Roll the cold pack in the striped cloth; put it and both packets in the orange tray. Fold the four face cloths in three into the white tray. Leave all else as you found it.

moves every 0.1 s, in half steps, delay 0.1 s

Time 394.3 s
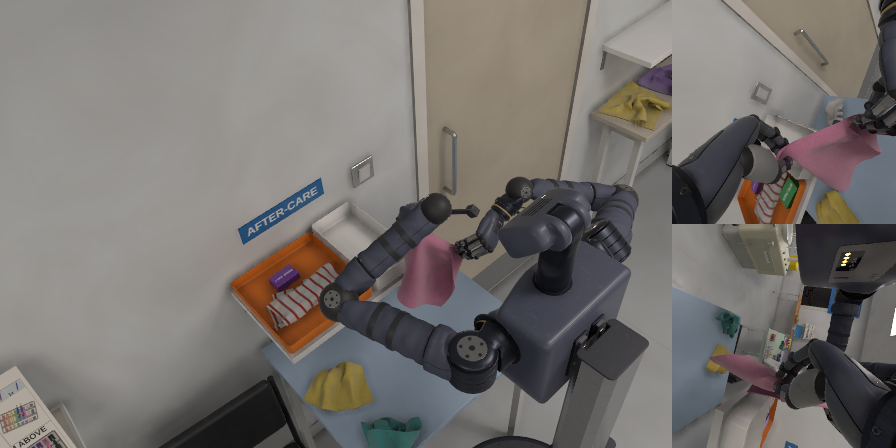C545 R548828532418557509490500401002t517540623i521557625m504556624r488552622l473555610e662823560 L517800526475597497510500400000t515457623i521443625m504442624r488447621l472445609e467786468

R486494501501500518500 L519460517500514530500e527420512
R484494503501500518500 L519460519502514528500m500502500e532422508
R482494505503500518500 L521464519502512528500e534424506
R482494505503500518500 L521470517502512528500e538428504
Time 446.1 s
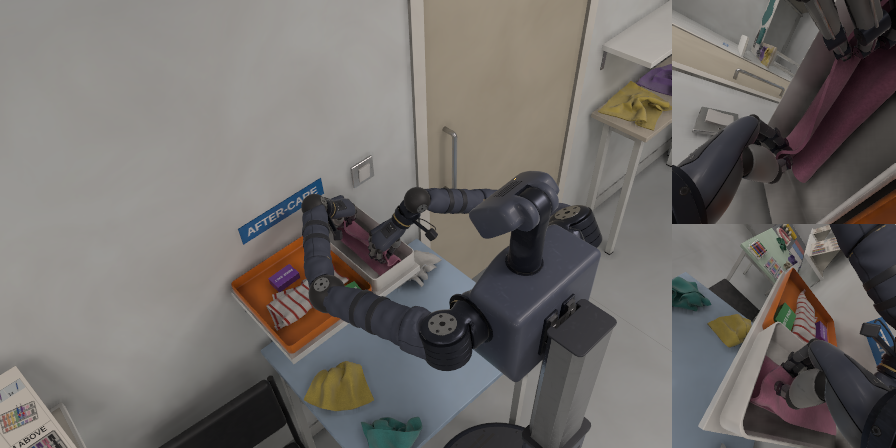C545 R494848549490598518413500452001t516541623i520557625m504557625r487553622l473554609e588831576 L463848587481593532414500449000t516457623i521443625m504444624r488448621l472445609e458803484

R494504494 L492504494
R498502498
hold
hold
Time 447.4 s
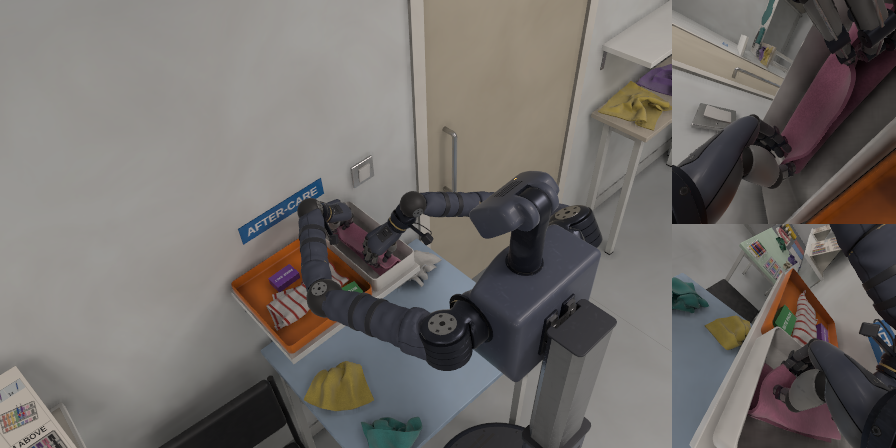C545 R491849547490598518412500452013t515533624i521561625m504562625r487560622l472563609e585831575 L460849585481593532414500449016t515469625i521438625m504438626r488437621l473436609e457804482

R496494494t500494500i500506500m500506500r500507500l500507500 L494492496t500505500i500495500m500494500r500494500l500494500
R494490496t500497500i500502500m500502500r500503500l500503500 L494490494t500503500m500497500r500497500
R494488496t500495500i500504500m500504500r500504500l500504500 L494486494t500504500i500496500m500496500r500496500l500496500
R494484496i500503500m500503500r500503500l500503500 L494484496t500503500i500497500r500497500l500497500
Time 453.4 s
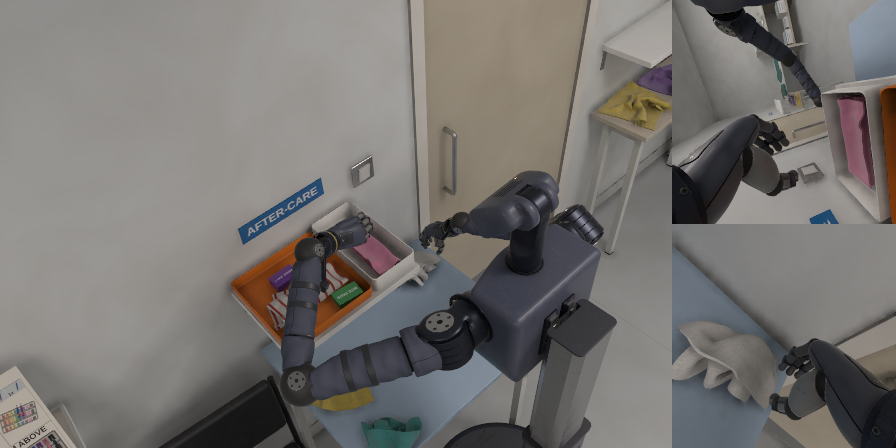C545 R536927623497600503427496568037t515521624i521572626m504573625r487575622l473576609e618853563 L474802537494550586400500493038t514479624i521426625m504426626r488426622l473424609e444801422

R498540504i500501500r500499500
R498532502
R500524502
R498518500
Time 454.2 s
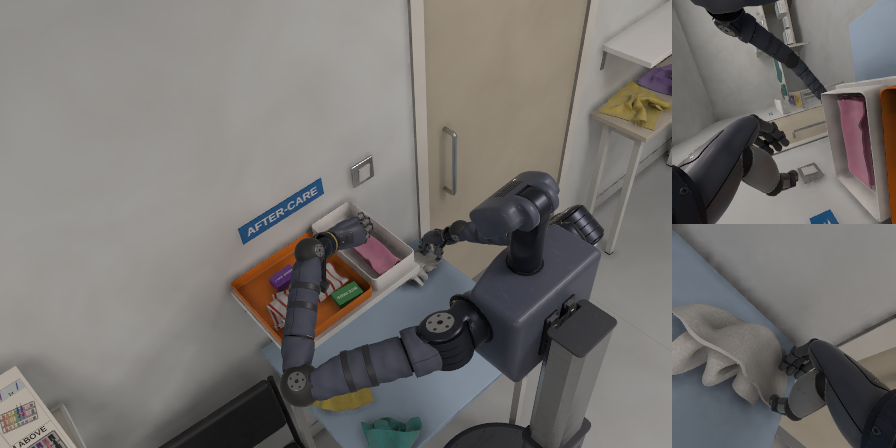C545 R535937625496600504427495568039t515520624i521574626m504573625r487574622l473576609e610854562 L474802537494550586400500493038t514479624i521426625m504426626r488426622l473424609e444801422

hold
R502504500498500498500t500502500i500498500m500499500r500494500l500493500
Rt500506499i500496499m500498499
R500504500498500498500t501510498i500494499m500497499
Rt501511498i500494499m500497499r500498500
R502504498i500495499m500497500r500498500l500499500
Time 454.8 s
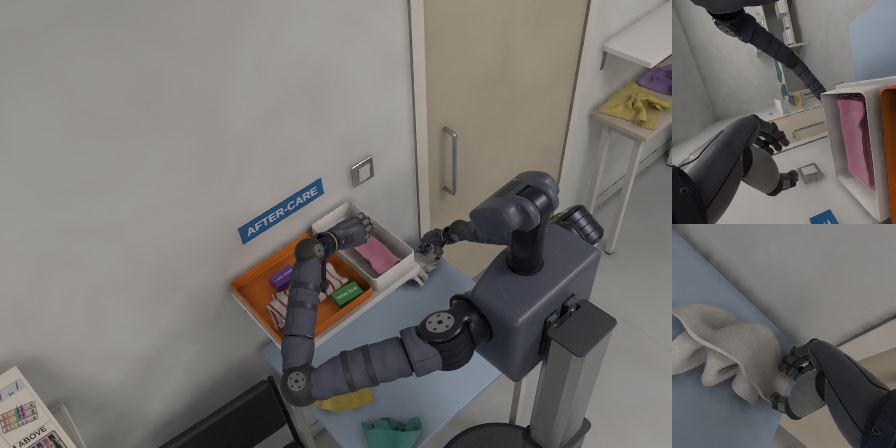C545 R535937625497600503427496568031t515525623i521571625m504571625r487568622l473570609e609854562 L474802537494550586400500493038t514479624i521426625m504426626r488426622l473424609e444801422

Rt500505500i500496500m500497500r500498500l500498500
R504502498500500500500t500503500i500496500r500497500l500497500
Rt500503500i500496500m500497500r500497500l500497500
R502504498t500503499i500496499m500497500r500497500l500497500
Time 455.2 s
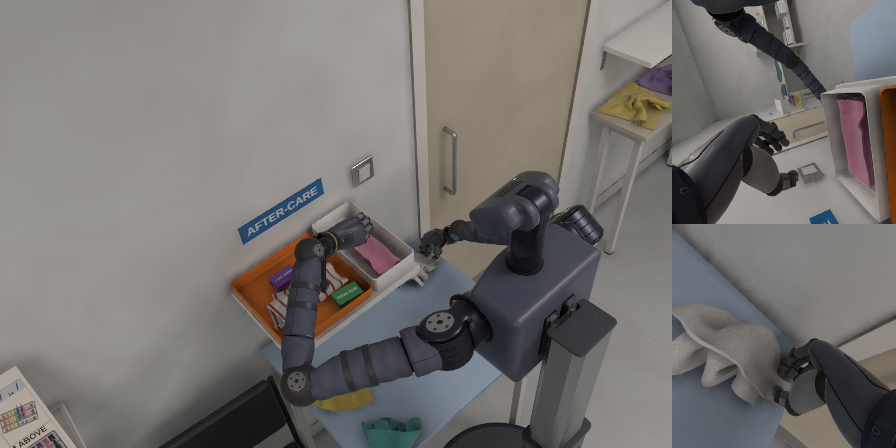C545 R535937625497600503427496568019t516533622i521566625m504568624r487566622l473568609e609854562 L474802537494550586400500493038t514479624i521426625m504426626r488426622l473425609e444801422

R502504498500500500500t500504499i500496499m500497500r500497500l500497500
Rm500497500r500497500l500497500
R502502500502500500500i500497500
R500502500502500502500t500502500
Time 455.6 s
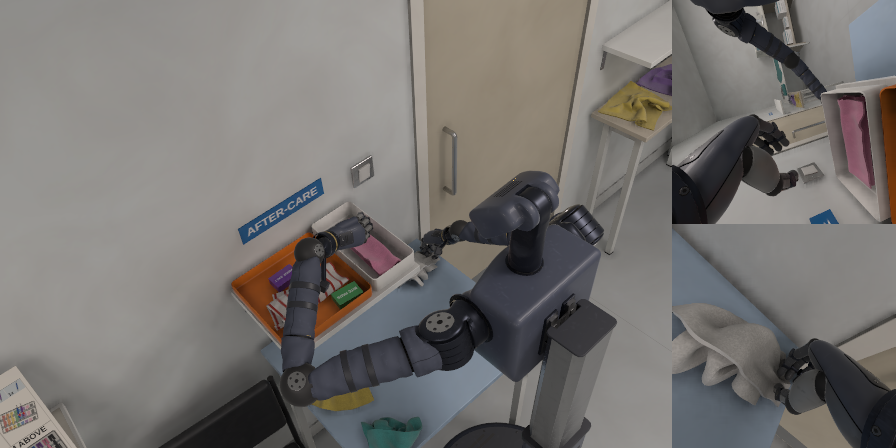C545 R535937625497600503427495568012t516537622i521562624m504564624r487562622l473564609e610854562 L474802537494550586400500493038t514479624i521426625m504426626r488426622l473425609e444801422

R500502498i499497500m500499500r500498500l500499500
Rt500503500m500498500l500498500
R502502498502500502500i500497500r500498500
Rt500503500m500498500r500498500l500498500
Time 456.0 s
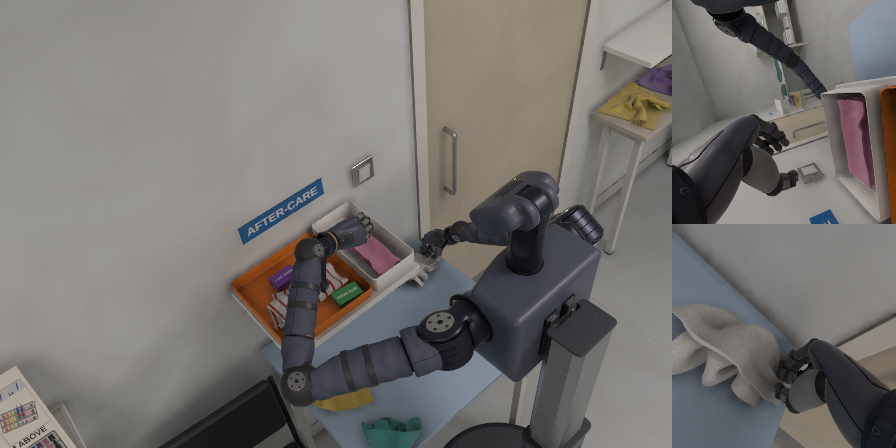C545 R535937625495600504427494568008t516538622i521560624m504562624r487560622l473562609e610854561 L474802537494550586400500493038t514479624i521426625m504426626r488426622l473424609e444801422

R502502498502500502500t500503499i500497499m500498499r500498500l500498500
R502502500502500502500t500503499i500496499m500498500r500498500l500498500
Rt500503499m500498500l500498500
hold
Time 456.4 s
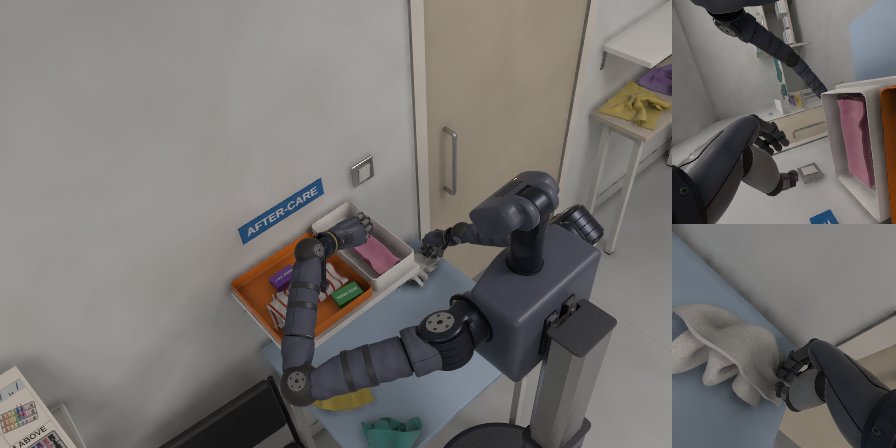C545 R535937624494600506427491568004t515540622i521558624m504560624r487557622l473559609e611855561 L474802537494550586400500493038t514479624i521426625m504426626r488426622l473425609e444801422

Rr500499500
Rt501503500i500497500m500499500l500499500
hold
Rt501504499m500498500r500499500l500499500
R500502500i499496499m500498500r500498500l500498500
Rt500505499m500498500
R500500500r500498500
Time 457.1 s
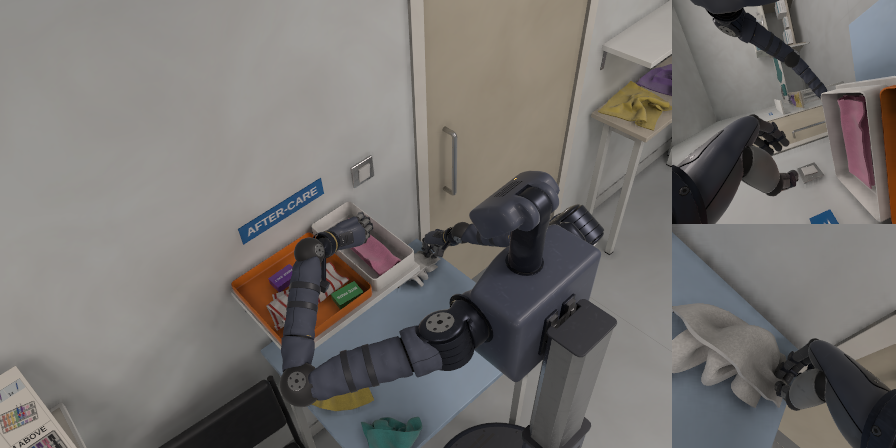C545 R535937624493600506427491568002t515540622i521557625m504557624r487554622l473556610e611855561 L474802537494550586400500493038t514479624i521426625m504426626r488426622l473425609e444801422

R500498500i500495499m500498500l500499500
R500498500t501506498l500499500
R500498500i500494498m500497499r500499500l500498500
R500496500t501507498r500498500
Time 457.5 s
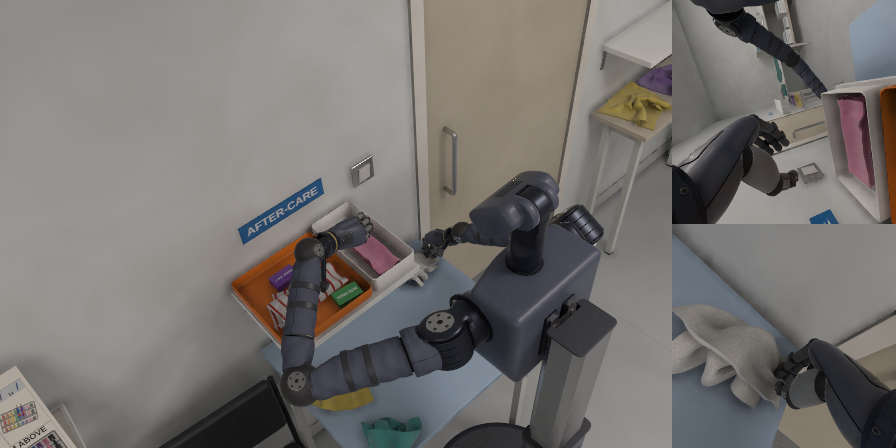C545 R535936624493600506427491568001t515541623i521557625m504556625r487553622l473555610e611855561 L474802537494550586400500493038t514479624i521426625m504426626r488426622l473424609e444801422

R500496500
R500494500
R500492500
R502490500i499493498
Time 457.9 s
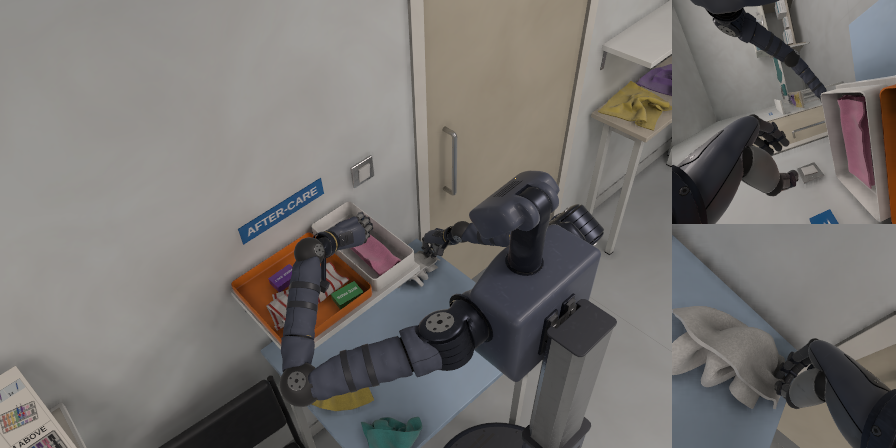C545 R535935624493600506427491568000t515541623i521557625m504556625r487551622l473554609e612855561 L474802537494550586400500493038t514479624i521426625m504426626r488426622l473424609e444801422

R502488500
R500484500
R500482498m500497499l500499500
R500480498
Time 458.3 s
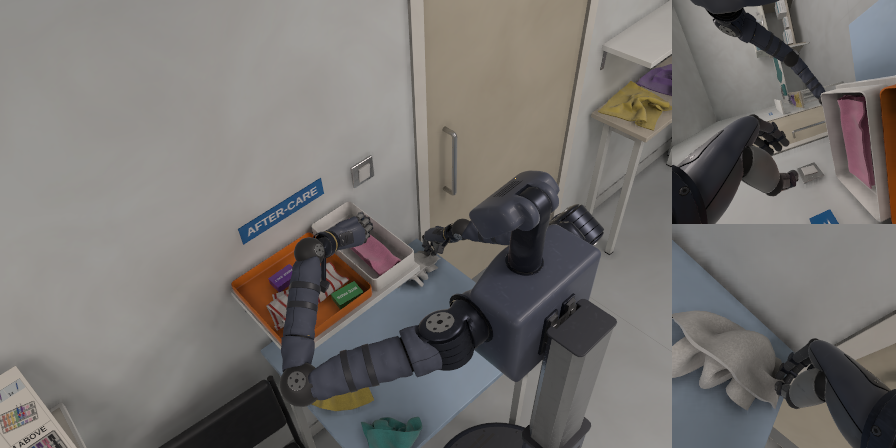C545 R535932625493600506427491568000t515541623i520557625m504555625r487551622l473554609e614855561 L474802537494550586400500493038t514479624i521426625m504426626r488426622l473425609e444801422

R500478500r500499500
R500476502t501508497i500493498
R500478500
R500488498
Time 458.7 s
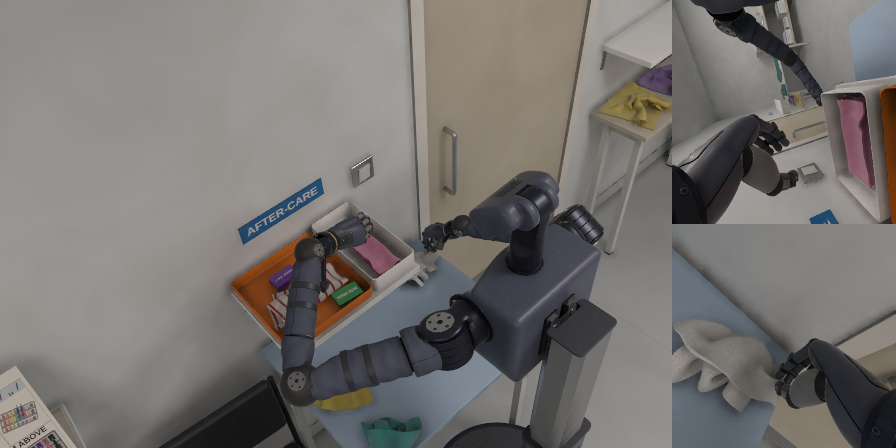C545 R535928625493600506427491568000t515541623i521556625m504555625r487550622l473553609e617854561 L474802537494550586400500493038t514479624i521426625m504426626r488426622l473424609e444801422

R500496500
hold
hold
R498490496
R497476492
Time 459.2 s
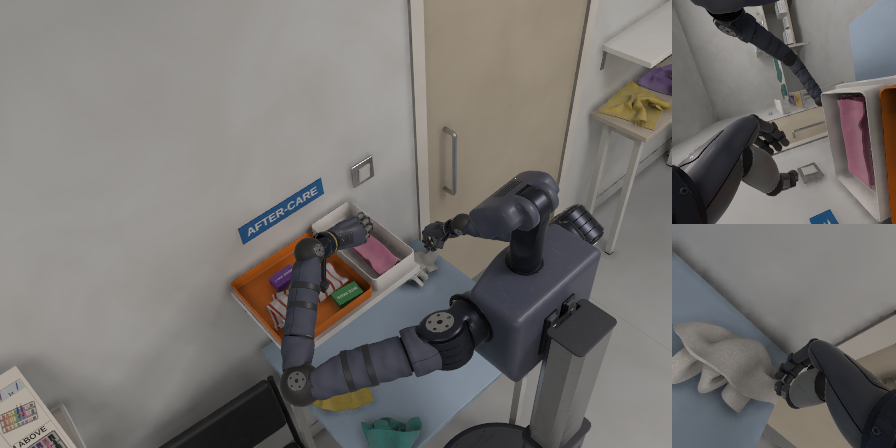C545 R535926624494600506427491568000t515540623i521556626m504555625r487550622l473553609e617854561 L474802537494550586400500493038t514479624i521426625m504426626r488426622l473424609e444801422

R495458488498498498500
R491444481498496496500e523486513
R489434477498494498500
R490432475496492498500
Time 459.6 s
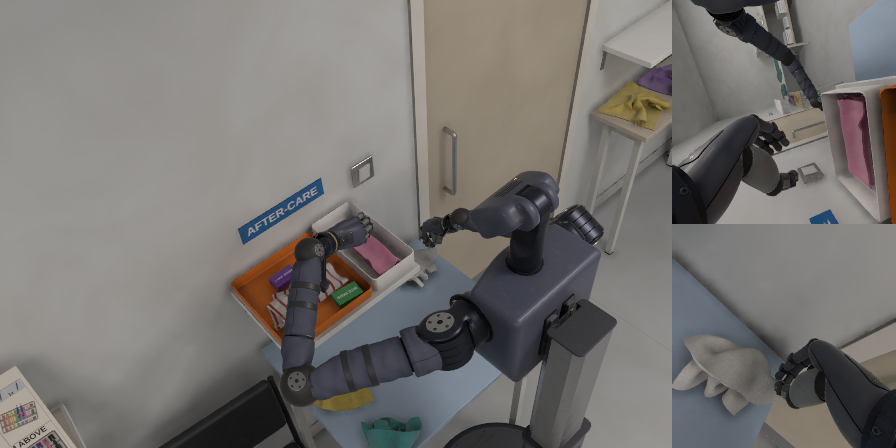C545 R534916621495600505426493566000t515540623i521556626m504555625r487550622l473553609e621853563 L474802537494550586400500493038t514479624i521426625m504426626r488426622l473424609e444801422

R490432475496492498500
R490432473498490498500
R492434471496488496500
R492434467496488496500
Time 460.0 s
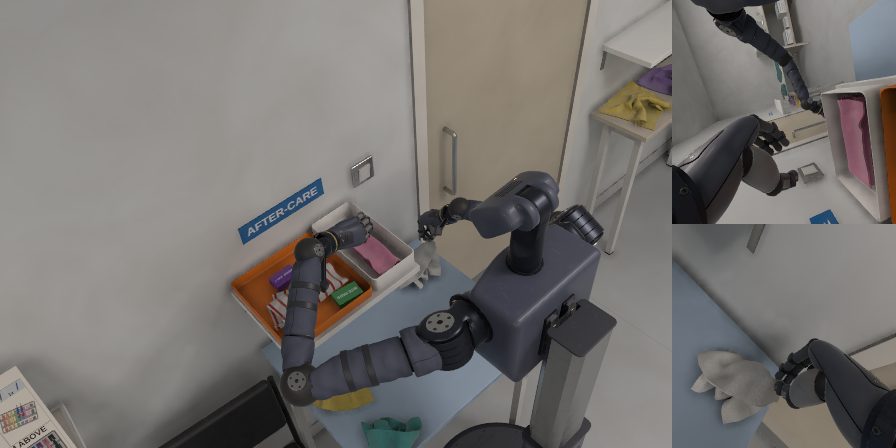C545 R532901615496600503421495561000t515540623i521556626m504554625r487550622l473553609e625849566 L474802537494550586400500493038t514479624i521426625m504426626r488426622l473424609e444801422

R492434465496486496500
R492434465496484496500
R494436468498484498500
R494436468498484498500
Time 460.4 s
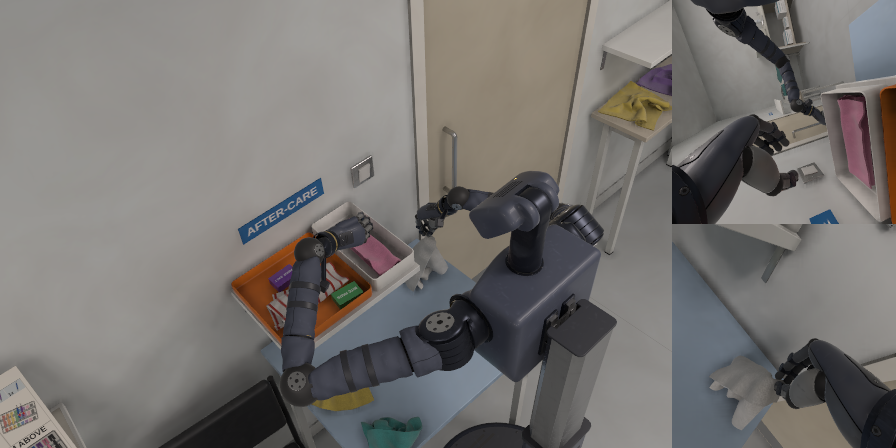C545 R530887608499600501415499552000t516540623i521556626m504554624r487550622l473553609e627845569 L474802537494550586400500493038t514479624i521426625m504426626r488426622l473424609e444801422

R496434470498484498500
R498432470498484498500
R500432472498486500500
R500432474498486500500
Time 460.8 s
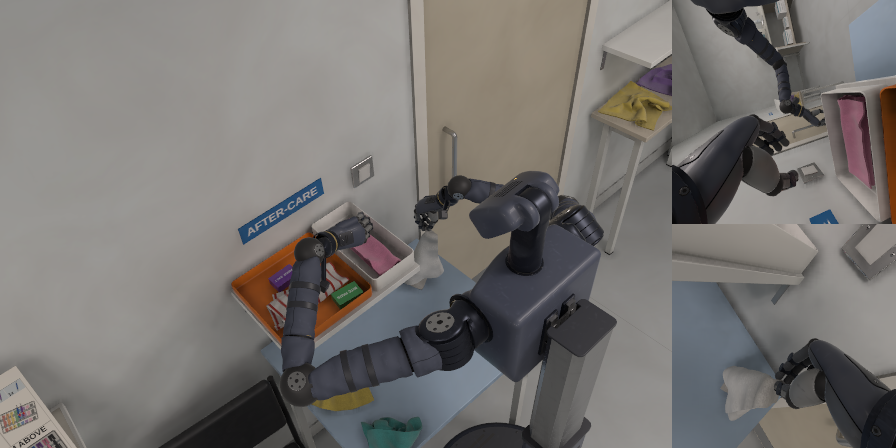C545 R530873601500600501409500542000t516540623i521556626m504554624r487550622l473553609e628840573 L474802537494550586400500493038t514479624i521426625m504426626r488426622l473424609e444801422

R502432474500486500500
R502430476500486500500
R501436478498488500500
R503446482498490500500
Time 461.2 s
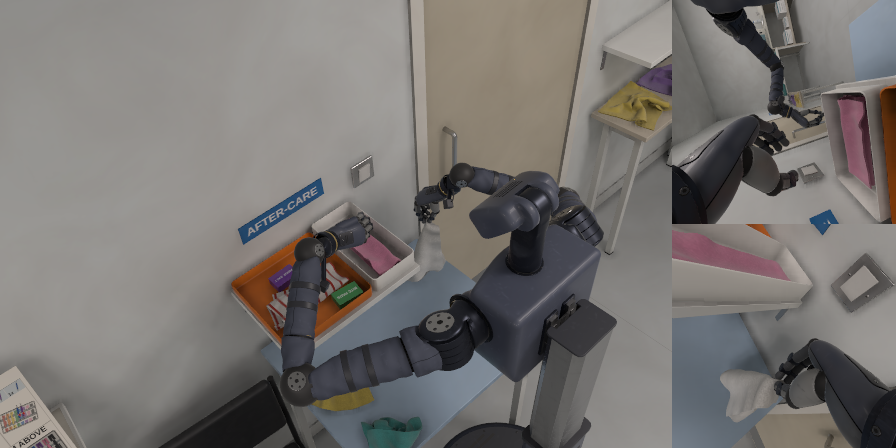C545 R530858595500600501405500532000t516540623i521556626m504554624r487550622l473553609e628835576 L474802537494550586400500493038t514479624i521426625m504426626r488426622l473424609e444801422

R503462488500492500500
R501476492500494500500
R500488496
hold
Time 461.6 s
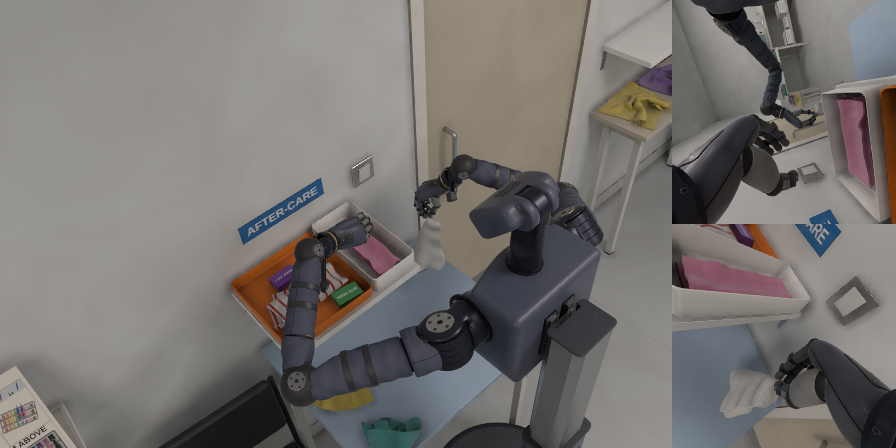C545 R530850593500600500404500527000t516540623i521556626m504554624r487550622l473553609e627832578 L474802537494550586400500493038t514479624i521426625m504426626r488426622l473424609e444801422

hold
hold
hold
hold
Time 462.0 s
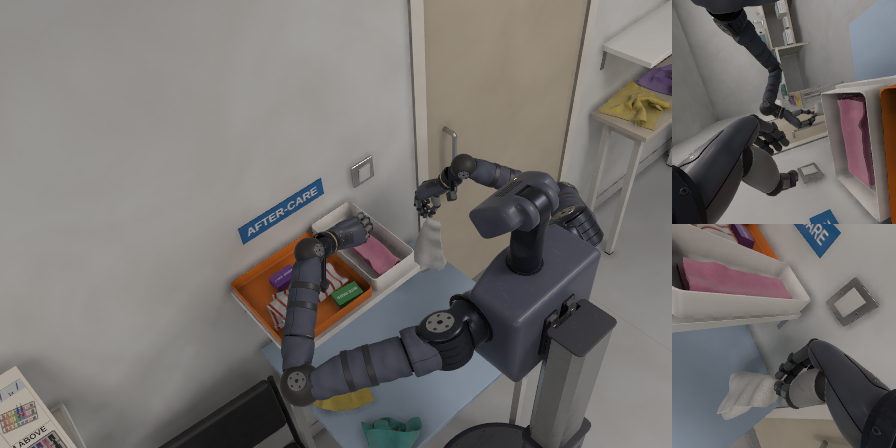C545 R530850593500600500404500527000t516540623i521556626m504554624r487550622l473553609e627832578 L474802537494550586400500493038t514479624i521426625m504426626r488426622l473424609e444801422

hold
hold
hold
hold
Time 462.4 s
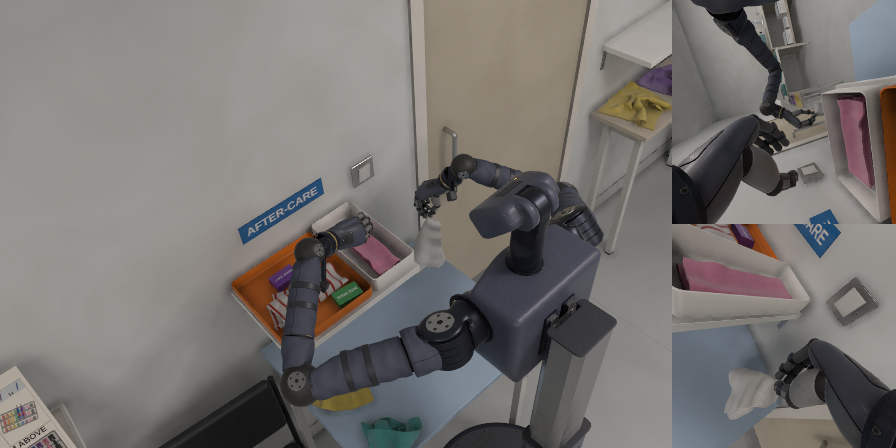C545 R530850593500600500404500527000t516540623i521556626m504554624r487550622l473553609e627832578 L474802537494550586400500493038t514479624i521426625m504426626r488426622l473424609e444801422

hold
hold
hold
hold
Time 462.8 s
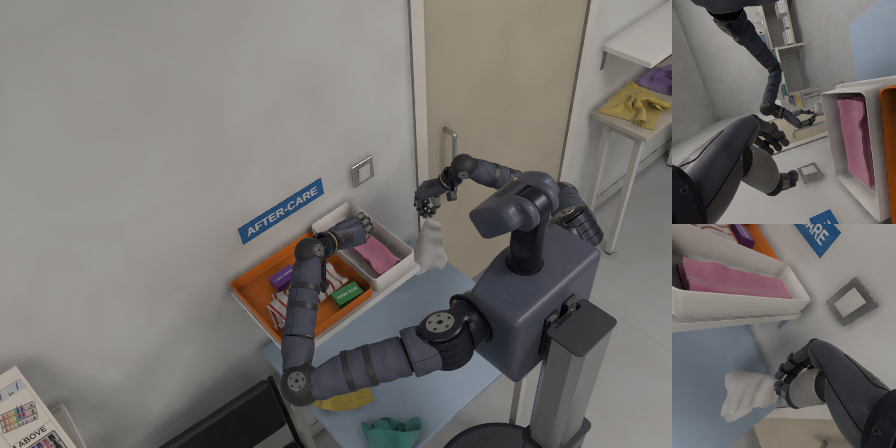C545 R530850593500600500404500527000t516540623i521556626m504554624r487550622l473553609e627832578 L474802537494550586400500493038t514479624i521426625m504426626r488426622l473424609e444801422

hold
hold
hold
hold
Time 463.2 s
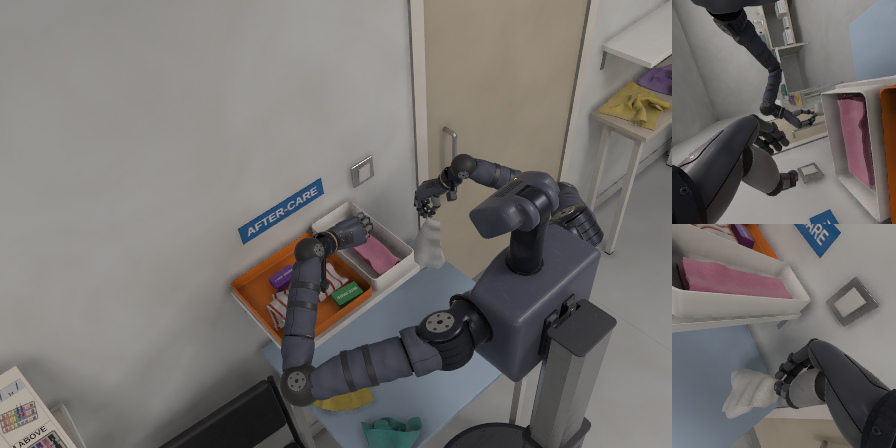C545 R530850593500600500404500527000t516540623i521556626m504554624r487550622l473553609e627832578 L474802537494550586400500493038t514479624i521426625m504426626r488426622l473425609e444801422

hold
hold
hold
hold
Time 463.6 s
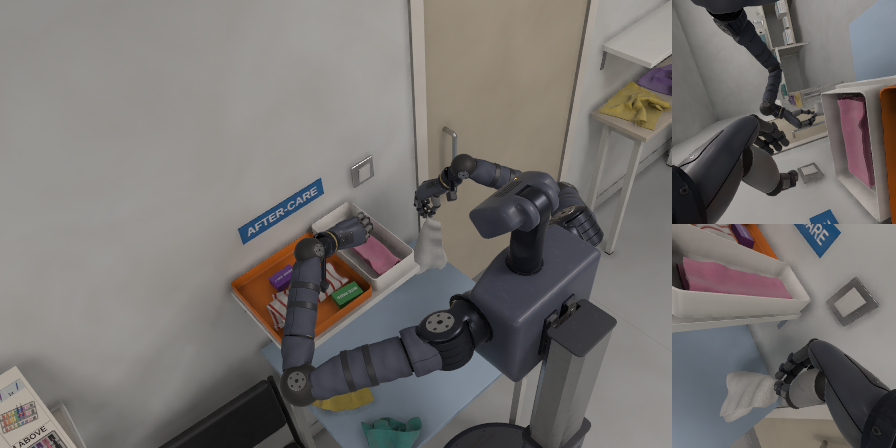C545 R530850593500600500404500527000t516540623i521556626m504554624r487550622l473553609e627832578 L474802537494550586400500493038t514479624i521426625m504426626r488426622l473424609e444801422

hold
hold
hold
hold
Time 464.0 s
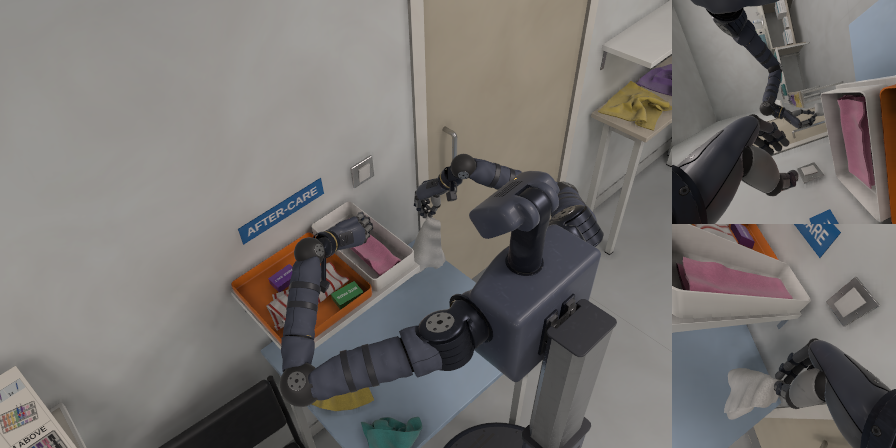C545 R530850593500600500404500527000t516540623i521556626m504554624r487550622l473553609e627832578 L474802537494550586400500493038t514479624i521426625m504426626r488426622l473424609e444801422

hold
hold
hold
hold
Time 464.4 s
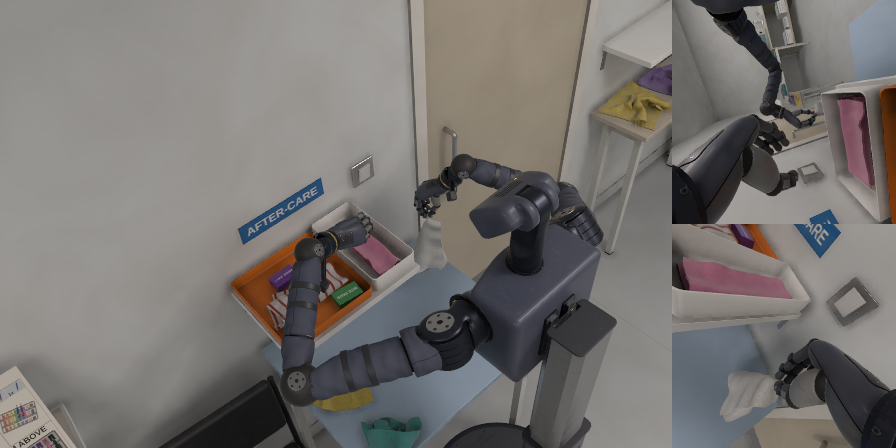C545 R530850593500600500404500527000t516540623i521556626m504554624r487550622l473553609e627832578 L474802537494550586400500493038t514479624i521426625m504426626r488426622l473424609e444801422

hold
hold
hold
hold
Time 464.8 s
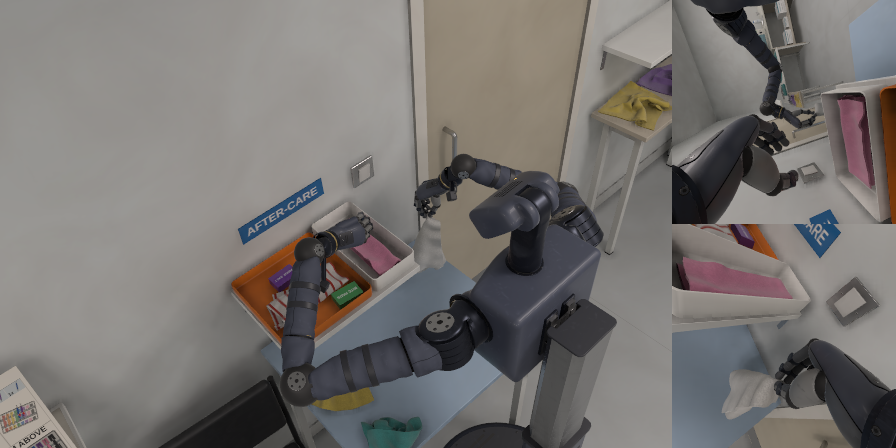C545 R530850593500600500404500527000t516540623i521556626m504554624r487550622l473553609e627832578 L474802537494550586400500493038t514479624i521426625m504426626r488426622l473424609e444801422

hold
hold
hold
hold
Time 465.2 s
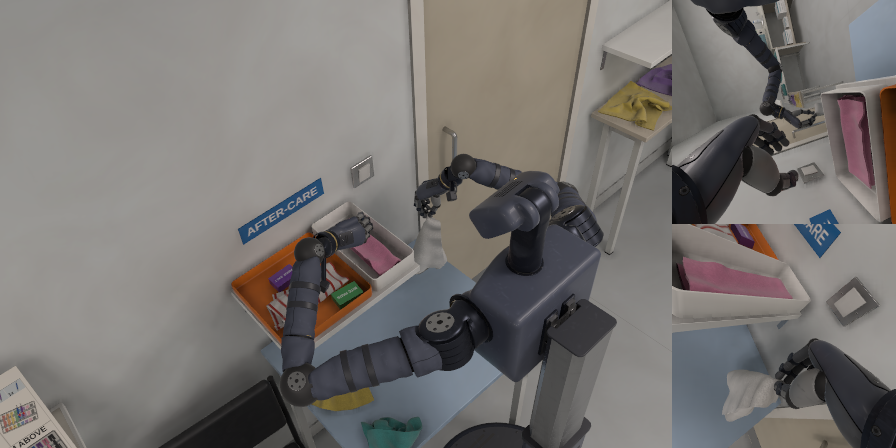C545 R530850593500600500404500527000t516540623i521556626m504554624r487550622l473553609e627832578 L474802537494550586400500493038t514479624i521426625m504426626r488426622l473424609e444801422

hold
hold
hold
hold
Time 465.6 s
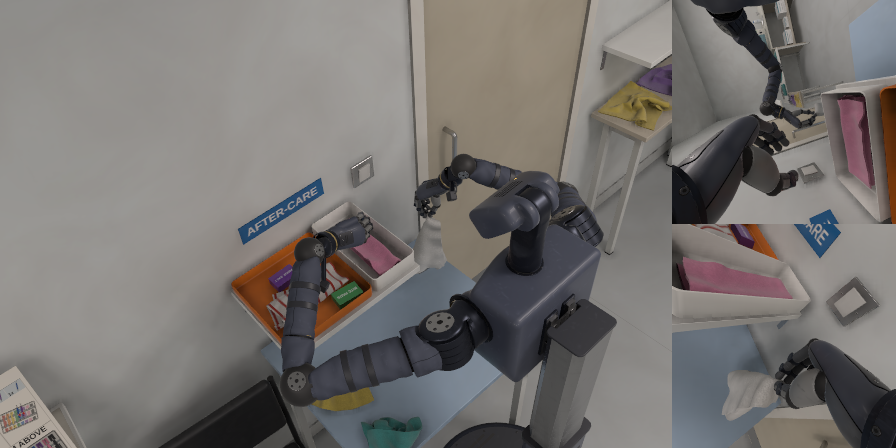C545 R530850593500600500404500527000t516540623i521556626m504554624r487550622l473553609e627832578 L474802537494550586400500493038t514479624i521426625m504426626r488426622l473424609e444801422

hold
hold
hold
hold
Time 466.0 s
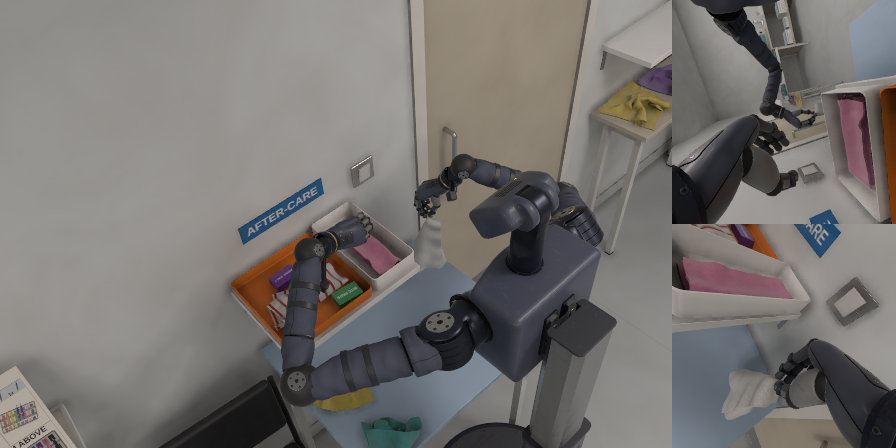C545 R530850593500600500404500527000t516540623i521556626m504554624r487550622l473553609e627832578 L474802537494550586400500493038t514479624i521426625m504426626r488426622l473424609e444801422

hold
hold
hold
hold
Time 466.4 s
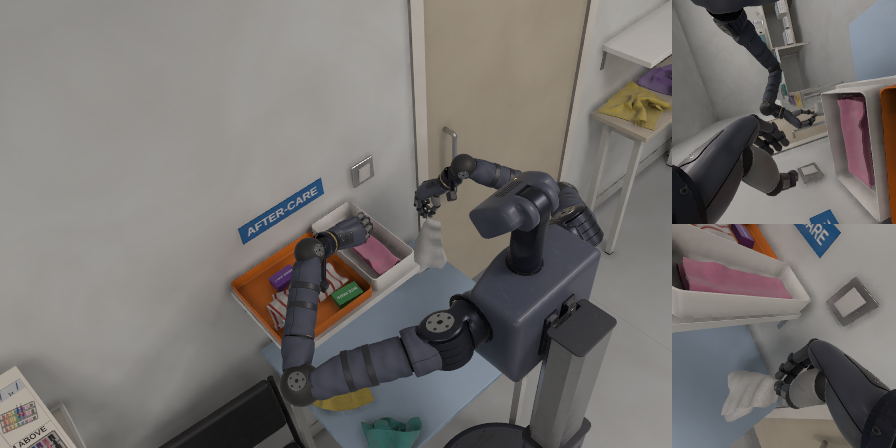C545 R530850593500600500404500527000t516540623i521556626m504554624r487550622l473553609e627832578 L474802537494550586400500493038t514479624i521426625m504426626r488426622l473424609e444801422

hold
hold
hold
hold
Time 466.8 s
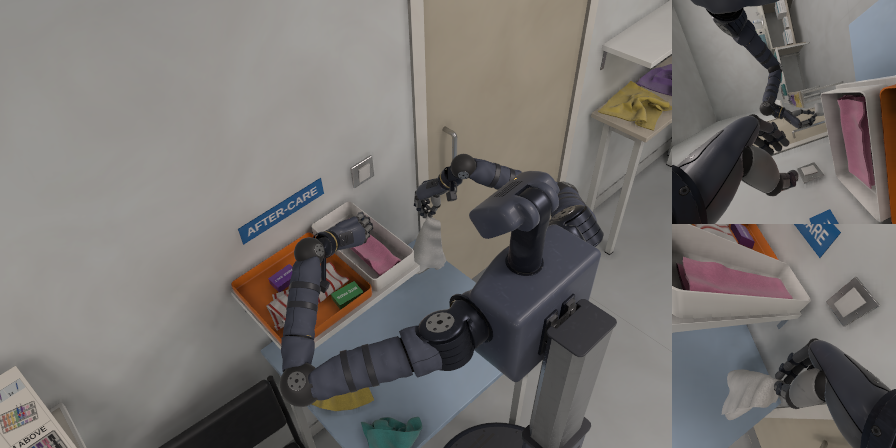C545 R530850593500600500404500527000t516540623i521556626m504554624r487550622l473553609e627832578 L474802537494550586400500493038t514479624i521426625m504426626r488426622l473424609e444801422

hold
hold
hold
hold
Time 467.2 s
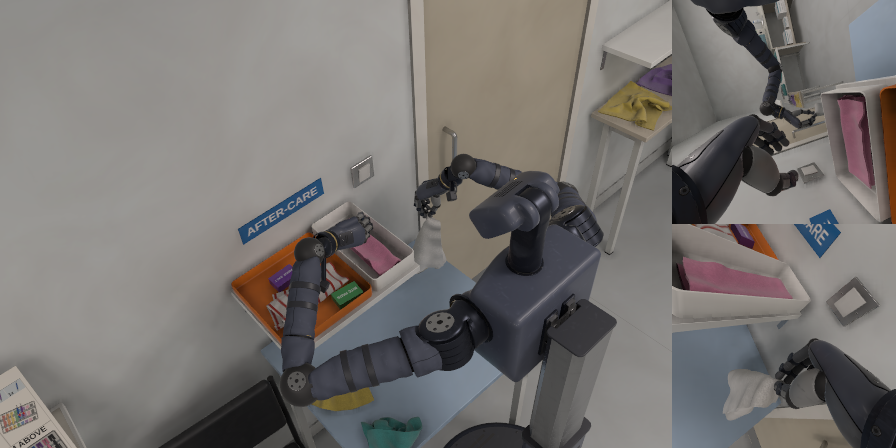C545 R530850593500600500404500527000t516540623i521556626m504554624r487550622l473553609e627832578 L474802537494550586400500493038t514479624i521426625m504426626r488426622l473424609e444801422

hold
hold
hold
hold
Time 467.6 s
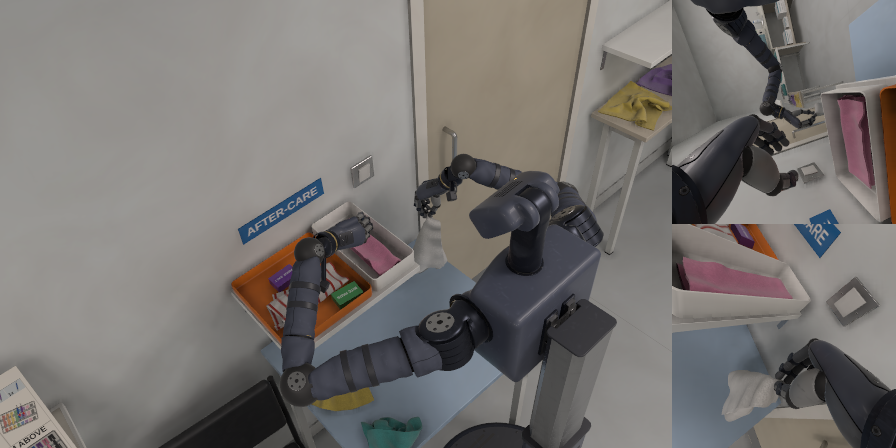C545 R530850593500600500404500527000t516540623i521556626m504554624r487550622l473553609e627832578 L474802537494550586400500493038t514479624i521426625m504426626r488426622l473424609e444801422

R500488500500502500500
R498474500500506502500
R496452500502510504500
R492436499502512504500
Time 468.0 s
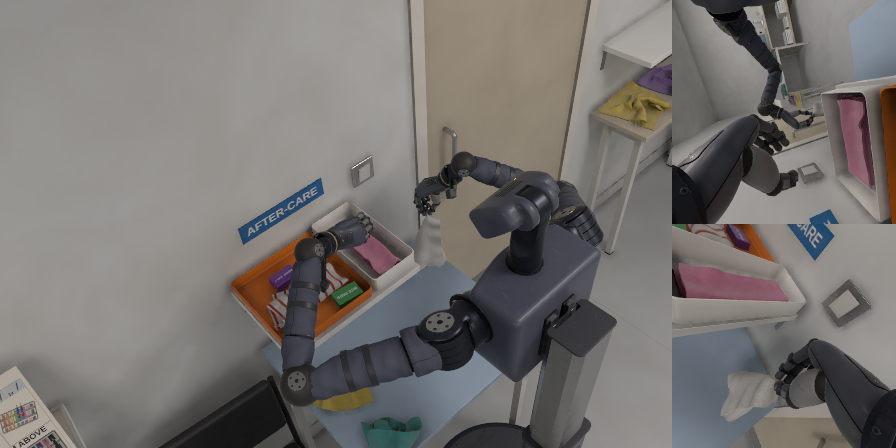C545 R530846593499600500405499530000t516540623i521556626m504554624r487550622l473553609e627831579 L474802537494550586400500493038t514479624i521426625m504426626r488426622l473424609e444801422

R490426499502514506500
R490422499504516506500
R488422497504518506500
R486422497504518506500
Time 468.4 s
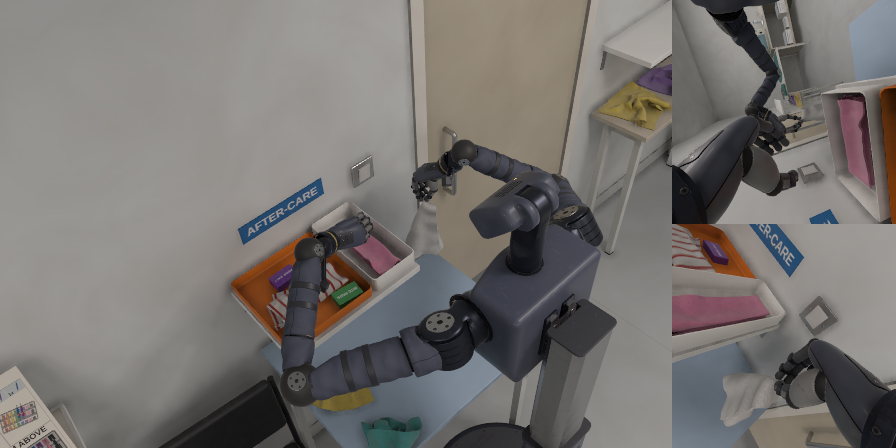C545 R528830593495600503409494541000t516540623i521556626m504554624r487550622l473553609e622827582 L474802537494550586400500493038t514479624i521426625m504426626r488426622l473424609e444801422

R486422499504518506500
R484422499504518506500
R484424499504518504500
R482426499504518504500
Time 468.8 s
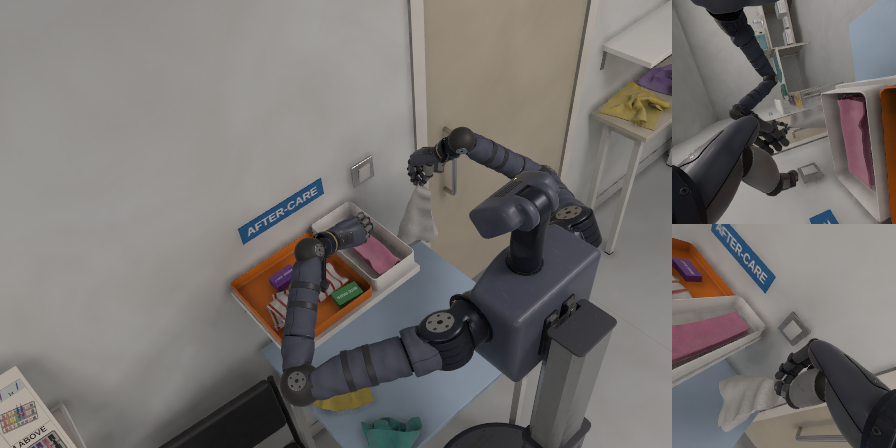C545 R524813593490599506416488553000t516541623i521556626m504554624r487550622l473553609e613820586 L474802537494550586400500493038t514479624i521426625m504426626r488426622l473424609e444801422

R480424499504518506500
R480424497504518506500e459444511
R480426497506520506500e469432512
R476426496506520504500e473418510
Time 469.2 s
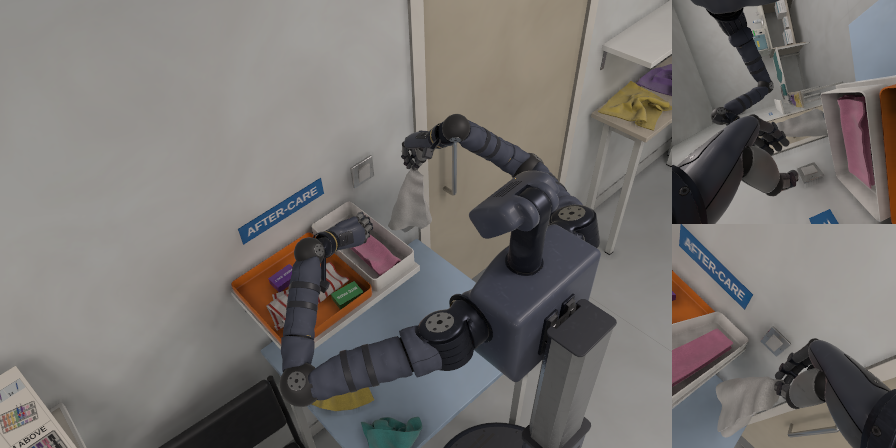C545 R520797593487599511425483564000t515541623i521556626m504554625r487550622l473553609e602809588 L474802537494550586400500493038t514479624i521426625m504426626r488426622l473424609e444801422

R474426496506522504500e476412506
R472426496506522506500e478408501 Le500500498
R470426496506520506500e480406495
R470428496506520504500e479406489
